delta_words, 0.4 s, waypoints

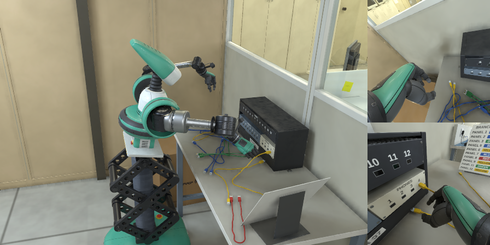R 401 949 1684, 53 79 31, 55 -4 -84, 15, tips 15 26 125, 15 68 125, 6 44 74, -10 40 66, -21 39 59. L 187 720 2137, 18 98 -13, -58 0 -81, 14, tips 15 -26 125, 15 -67 126, 7 -43 74, -10 -40 66, -21 -39 60. Base. Camera 1776, 0 41 91, 100 0 0

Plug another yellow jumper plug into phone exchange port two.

R right 23 down 24 away 6 ccw 1 tipright 1 close 1t500500500i500499500m500500500r500500500l500500499 L away 1 open 1t501500500i500500500m500500499r500500500l500500499 B500500500
